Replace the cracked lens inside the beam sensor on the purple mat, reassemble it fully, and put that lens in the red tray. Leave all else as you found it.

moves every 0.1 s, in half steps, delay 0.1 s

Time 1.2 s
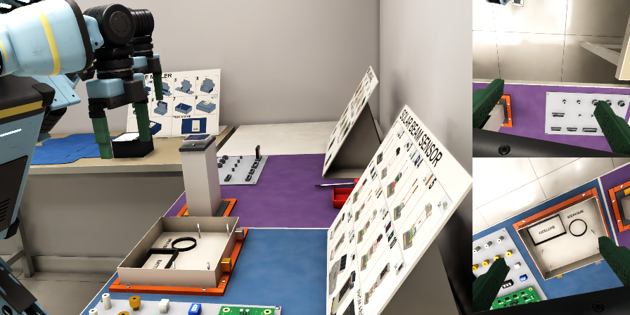C516 R447552453500600500538500592110e393509400 L436549567499600500539501592110e381506620

hold
R500496500 L500496500
R500482500e504502499 L500484500e500488502
R500466500e506496499 L498470500e501476504
R500456500500500498500e504484503 L498458500e501466504
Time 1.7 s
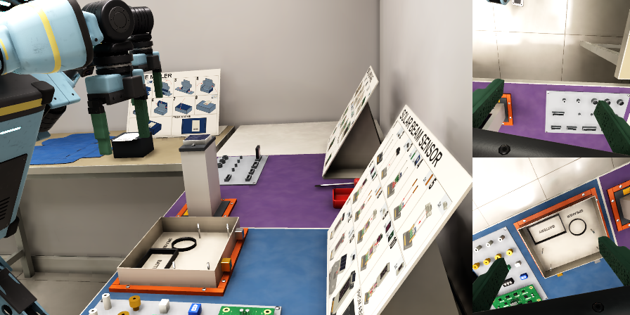C516 R447549453500600500538500592110e393509400 L436546568500600499539501592110e381505620

R498448502e501476506 L500448500500500498500e500462502
R498452502e500472508 L500452500e500464502
R500462500e499472506 L500462502e501466504
R502460498e499468506 L500460500e501464504
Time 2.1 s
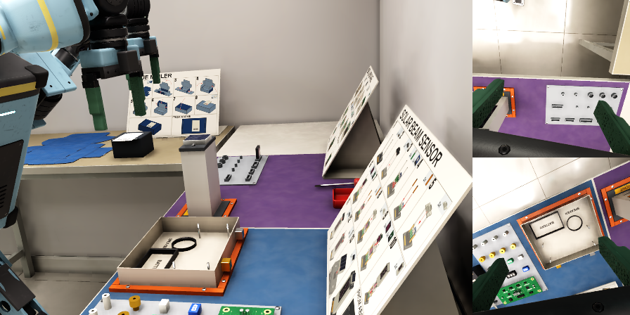C516 R447538453501600499538500592110e394504401 L436536568501600500539500592110e381497621

R500460500498500500500e497466506 L500462500e501464504
R498460500e497466507 L500460500498500500500e501464504
R500460500e495464507 L500460500e501462504
R500458502e493464507 L500458500e503460505
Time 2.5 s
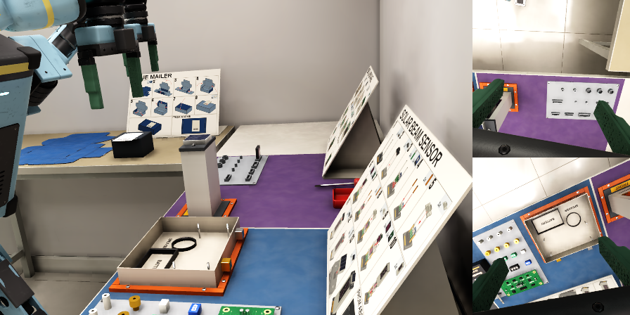C516 R447529453501600499538501592110e393497402 L436527568501600499539501592110e381489621

R500460500e492464509 L500460500e506460503
R502464500e492466509 L500464500e506460503
R502478500502500500500e492472509 L502474500502500502500e509462504
R502492498502500502500e493484505 L504488499e511474504
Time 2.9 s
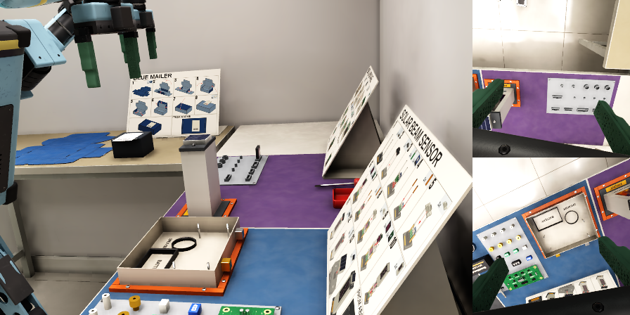C516 R447521453501600499538501592110e392489405 L436518568500600499539501592110e382480622

R503504496e500500502 L502500498e508492502
hold
L500498500500500500500
hold
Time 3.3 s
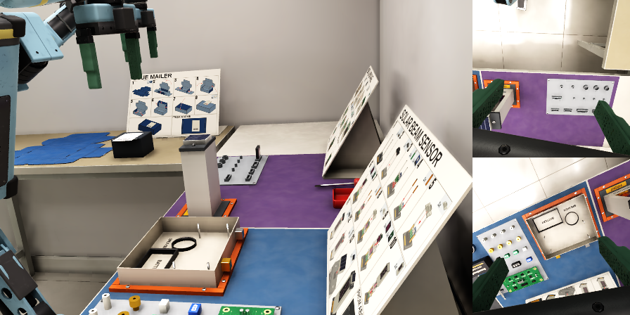C516 R447522453499600500538501592110e391488405 L436518567499600500539501592110e384477623

hold
B502501500
B509506500
R502500500 B520512501
